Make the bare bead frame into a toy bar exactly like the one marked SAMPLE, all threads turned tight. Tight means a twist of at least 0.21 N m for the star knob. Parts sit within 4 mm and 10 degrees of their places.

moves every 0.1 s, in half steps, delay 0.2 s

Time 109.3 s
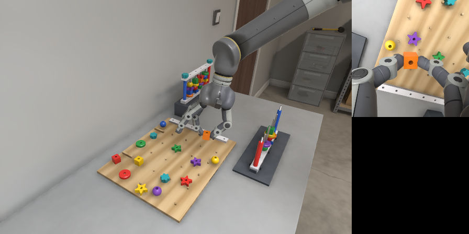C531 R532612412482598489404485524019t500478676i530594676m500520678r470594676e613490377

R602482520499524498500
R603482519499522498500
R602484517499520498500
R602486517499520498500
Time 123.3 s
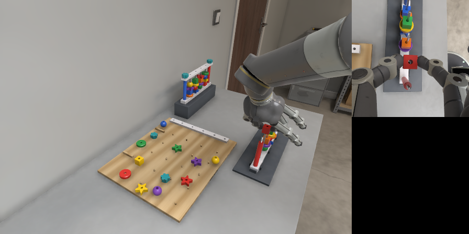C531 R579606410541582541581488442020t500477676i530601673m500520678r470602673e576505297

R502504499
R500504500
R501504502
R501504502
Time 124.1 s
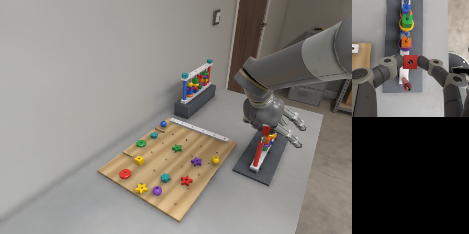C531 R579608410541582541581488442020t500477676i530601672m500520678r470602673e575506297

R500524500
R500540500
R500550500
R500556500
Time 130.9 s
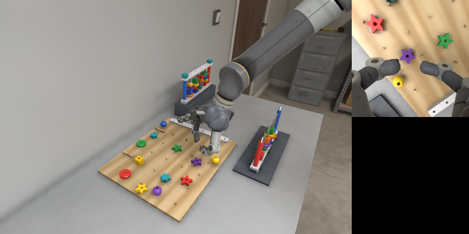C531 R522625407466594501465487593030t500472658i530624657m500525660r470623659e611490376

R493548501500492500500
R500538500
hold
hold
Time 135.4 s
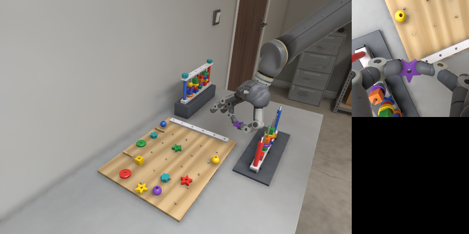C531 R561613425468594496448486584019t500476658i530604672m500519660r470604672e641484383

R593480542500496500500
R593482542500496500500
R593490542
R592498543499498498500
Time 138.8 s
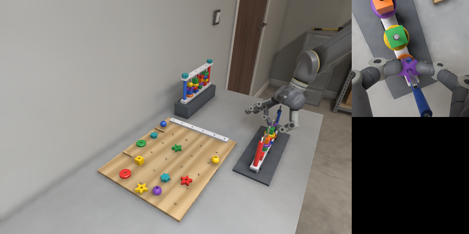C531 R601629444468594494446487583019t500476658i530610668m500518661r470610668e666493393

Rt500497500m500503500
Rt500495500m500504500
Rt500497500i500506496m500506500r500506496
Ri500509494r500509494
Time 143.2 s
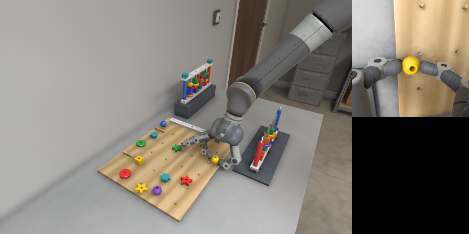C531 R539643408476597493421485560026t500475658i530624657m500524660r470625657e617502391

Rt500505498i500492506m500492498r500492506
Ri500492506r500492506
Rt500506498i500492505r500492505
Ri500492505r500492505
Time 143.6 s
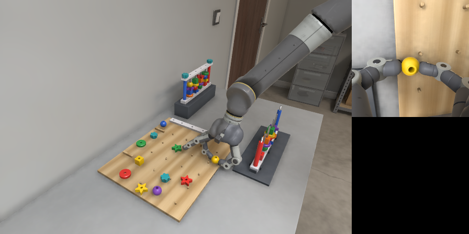C531 R539644409476597493421485560024t500475657i530615665m500522659r470615664e616502391

Ri500492505m500492497r500492505
R500498500t500506498i500492505r500492504
R500494500i500492505r500492504
R500484500i500493504m500491497r500493504
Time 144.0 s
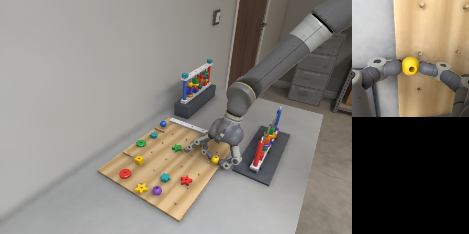C531 R539644409476597493421485560024t500476657i530605671m500523659r470605671e616502391

R501468502
R509450505r500495503
R524430512
R538420519
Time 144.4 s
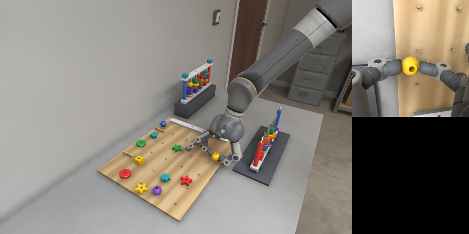C531 R539638409476597493421485560023t500476657i530597676m500523660r470597675e618500390

R549424528499500498500
R559432533
R567438537e567470489
R572446540
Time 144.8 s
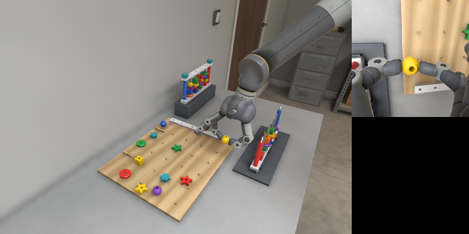C531 R548622414476597493421485560023t500476657i530597676m500523660r470595676e628490385

R576452542500498500500
R576456542
R577460544
R581468546
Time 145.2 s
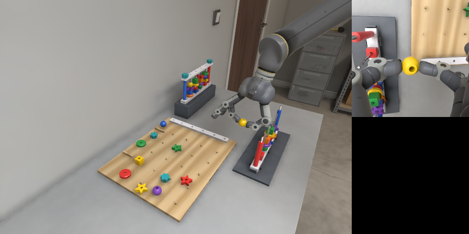C531 R564610423476597493421484559023t500476657i530597676m500523660r470594676e643483382

R581474546
R581480546499498498500
R585486548
R582502547
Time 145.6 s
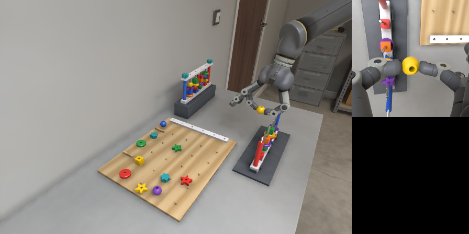C531 R582603433476597493421485559023t500476657i530597676m500523660r470594676e654480379

R579520543e540518519
R560534535
R535540519
R512532506
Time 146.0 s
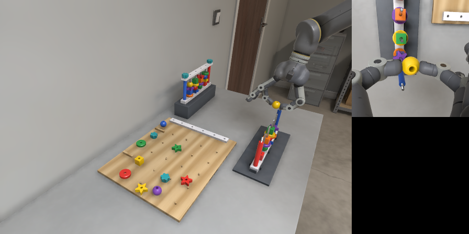C531 R600605443476597492420485559023t500476657i530597676m500523660r470594676e663482381

R501516502
hold
hold
hold
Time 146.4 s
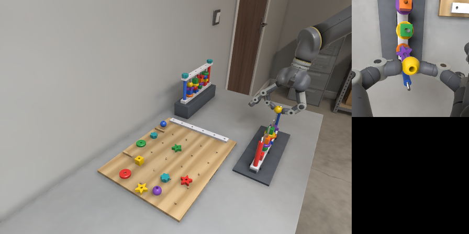C531 R603610445477597492420485559023t500476657i530597676m500523660r470594676e665485384

hold
R503502500
R504504502
R503504500
R500504500
R500506500
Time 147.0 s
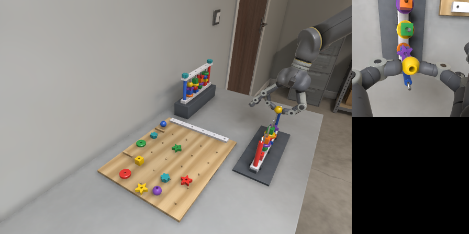C531 R603611445477597492420485559023t500476657i530597676m500523660r470594676e665485385

R500506500
R500506500
R499506498
R500508500
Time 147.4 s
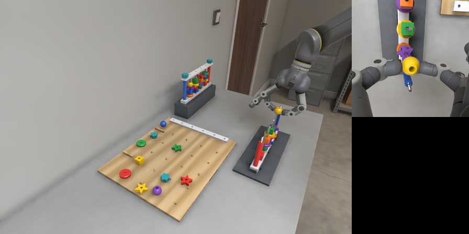C531 R603612445477597492420485559023t500476657i530597676m500523660r470594676e665486385

R500512500
R500522500
R500532500
R500542500
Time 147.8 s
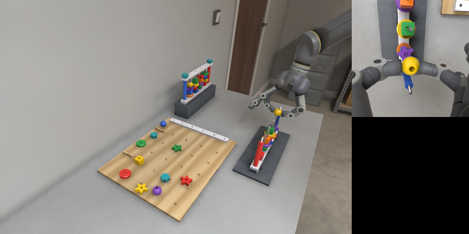C531 R603614445477597492420485559023t500476657i530597676m500523660r470594676e665487386

R500546500
R499540498
R502528499t500504499m500493497
R502516499t500501499m500497499
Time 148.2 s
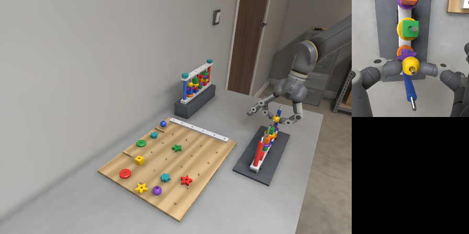C531 R603623445477597492420486559023t500476657i530597676m500523660r470594676e664491391

R500506500t500499500m500501500
Rt500498500m500502500
Rt500497500m500503500
Rt500496500m500504500
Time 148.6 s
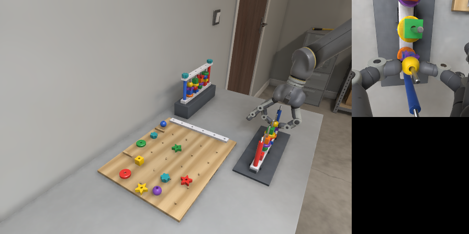C531 R603627445477597492420485559025t500475658i530597676m500523660r470594676e664493392

Rt500494500i500514492m500505500r500515492
Ri500517490r500520489
Ri500516490r500523486
R500496500i500514490r500515489
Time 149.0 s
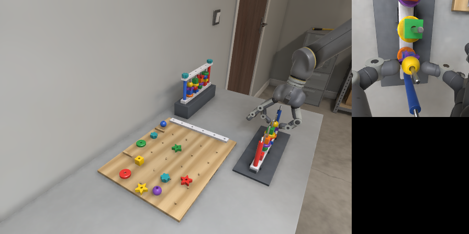C531 R603627445477597492420485559033t500471658i530600674m500528660r470598675e664493392

R500480500i500511491r500510492
R500456500t500504500i500508493m500496500r500506494
R499430498t500503500m500497499r500503498
R494418495t500503500i500504496m500497500r500502498
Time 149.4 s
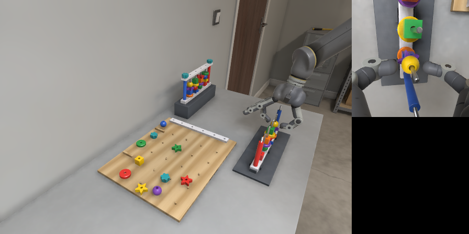C531 R603625445477597492420485559039t500468657i530621661m500530660r470621660e664492391

R472428484498510501500t500501500i500504497m500498499r500501500
R451450470496522501500t500503499i500501499m500494498r500495505
R439470461496530501500t500499500i500504497m500499500r500499500
R439486461497534502500t500502499i500500499m500496499r500499501e474480477
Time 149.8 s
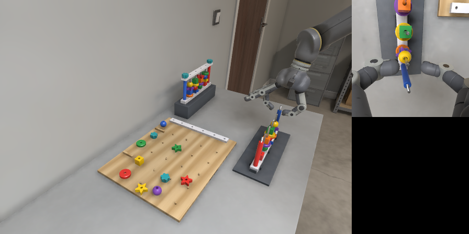C531 R601609443476597493422485561032t500471658i530621660m500527660r470625657e663483383

R442496464495534504500t500500501i500502498m500502502r500505496
R445500464495534504500i500502498m500502501
R445504464497534502500
R446504466498534504500i500505496
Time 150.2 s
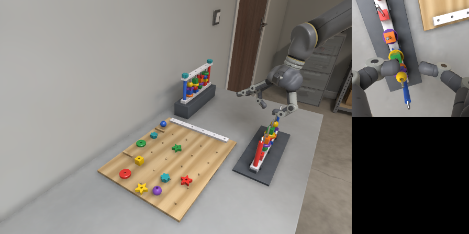C531 R588605435473596497440486579028t500472657i530621661m500523659r470621660e657478377

R449506466498534504500
R451506470498534504500i500502498
R450508468498534504500
R450508468498534504500
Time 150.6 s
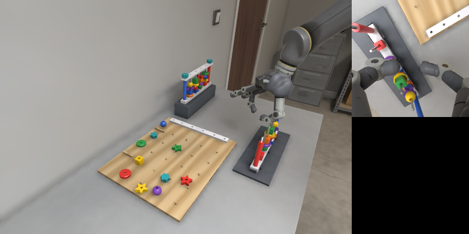C531 R576606427471596502464487592030t500472658i530624657m500526660r470623659e648476373

R451510470501534504500
R454512470501534504500
R454510470498534504500
R454510470498534504500
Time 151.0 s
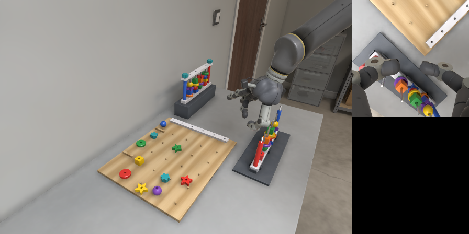C531 R564608421470595509490488599030t500472658i530625657m500526660r470623659e639474368

R454514470501534504500
R454514470501534504500
R455512472501532504500e446502463
R458512475502530503500e445504462
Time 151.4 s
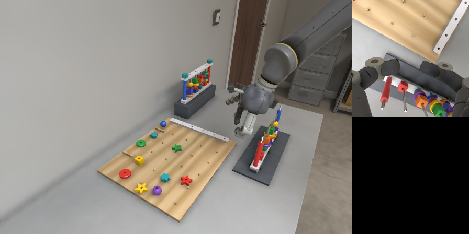C531 R554611414470594516517489598030t500472658i530625657m500526660r470623659e628473361

R460512475502530503500
R459512473501530504500
R462514474500528503500
R460518475501528502500
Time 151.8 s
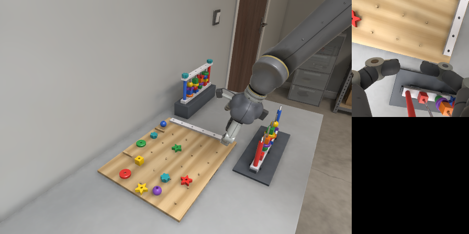C531 R545614408472593524540489591030t500472658i530625657m500526660r470623659e615474353

R458518475502530503500
R454518470502532503500
R453520468502534503500
R450522468505534504500
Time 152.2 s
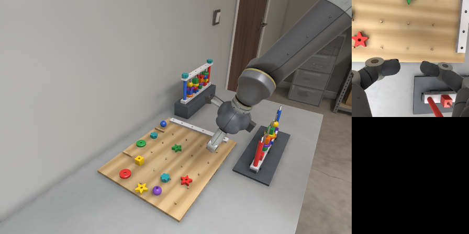C531 R536617403476592530560490580030t500472658i530625657m500526660r470623659e602478342

R450524468505534504500
R449528466504534502500
R447532468504534502500
R447538468505532504500
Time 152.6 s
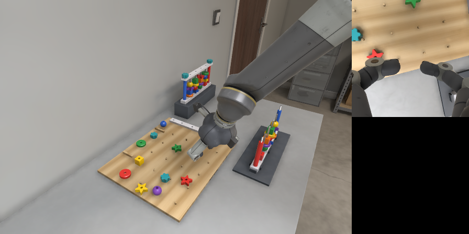C531 R525622396482591537579490561030t500472658i530625657m500526660r470623659e587487325

R451542467504530502500
R463544475501522502500
R477540487501510502500
R492522496
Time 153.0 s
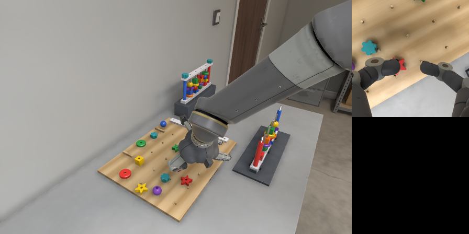C531 R514630388491590543592490538030t500472658i530625657m500526660r470623659e575501311

R499506498
hold
hold
hold
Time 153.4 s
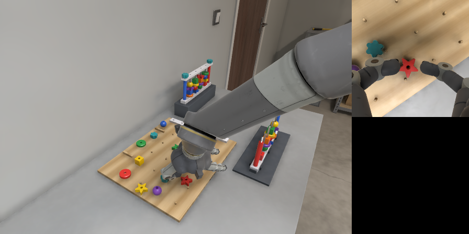C531 R511636387493590544594491534030t500472658i530625657m500526660r470623659e571508309

R500510500
R500520500
R498528501
R500530500
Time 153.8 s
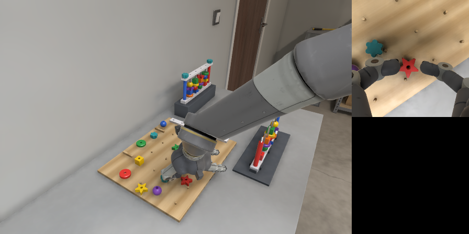C531 R511636387493590544594491534030t500472658i530625657m500526660r470623659e571508309

R500524500
R500516500t500505500m500496500r500502498
R500510500m500495500
R502506499t500505500
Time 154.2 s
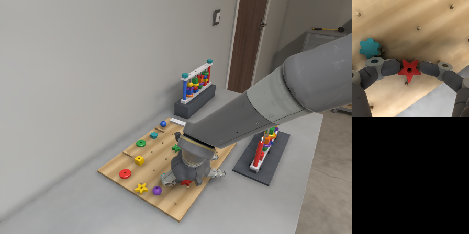C531 R510643387493590544594491534030t500472658i530625657m500526660r470623659e569512309

R503504500m500495500
Rt500503500m500495500
Rt500498500m500499500
Rt500500499i500496503m500497498r500500499
Rt500501498i500493506m500496497r500496503
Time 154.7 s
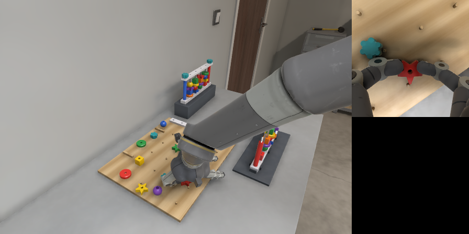C531 R510644387492590544594491534020t500477658i530625657m500520660r470622659e568513309

Rt500503499i500493506m500495498r500494505
Ri500492506r500495504
Ri500492506m500496499r500497502
Ri500492506
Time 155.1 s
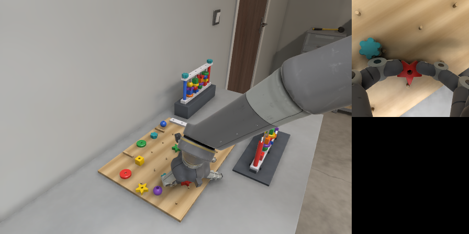C531 R510644387492590544594491534020t500476657i530618663m500519659r470614666e568513309

Ri500492505r500499500
R502500499i500493504
R502492499
R503474500i500495503
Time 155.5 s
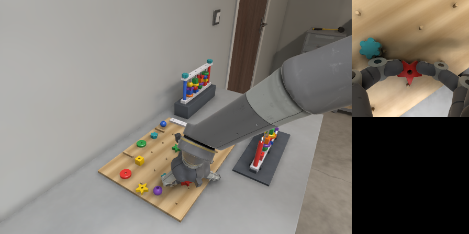C531 R510644387492590544594491534020t500476657i530607670m500519660r470607671e568513309

R504452502t500501499i500499501m500498499r500508495e520466502
R513428507500506500500i500502499r500509494e528452501
R529412515500512500500i500505497r500509493e538444496
R544410521500516500500t500502500i500505497e542442495
